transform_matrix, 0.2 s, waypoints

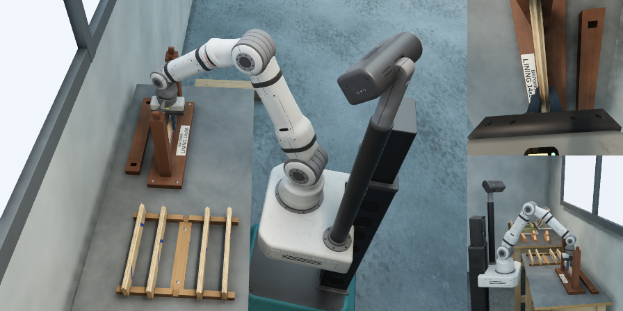R 551 -136 97, 0 1 -100, 99 17 0, 13. Base. Camera 109 902 1242, 13 -63 -76, -98 -21 1
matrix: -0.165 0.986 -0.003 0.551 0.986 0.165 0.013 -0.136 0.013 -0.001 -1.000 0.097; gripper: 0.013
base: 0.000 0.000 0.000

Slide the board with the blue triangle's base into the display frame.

matrix: -0.165 0.986 -0.001 0.551 0.986 0.165 0.013 -0.136 0.013 0.002 -1.000 0.064; gripper: 0.000
